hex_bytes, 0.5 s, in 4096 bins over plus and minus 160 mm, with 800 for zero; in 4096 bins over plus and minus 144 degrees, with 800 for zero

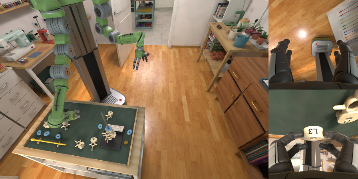R -525 813 527, -8 76 64, -99 0 -13, 43, tips 18 -29 131, 18 30 131, -18 24 129, -18 -24 129. L 21 656 945, 0 100 0, -63 0 -77, 126, tips 18 74 147, 18 -74 147, -18 -74 147, -18 74 147. Base. Camera 877, -4 72 69, 100 6 0

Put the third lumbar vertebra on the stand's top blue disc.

8B067F5076CB7FF68AC7980080F7F78007F27FB8007F37F380080E7FA800800800800800800000800800800800800800800800800800800800800800800
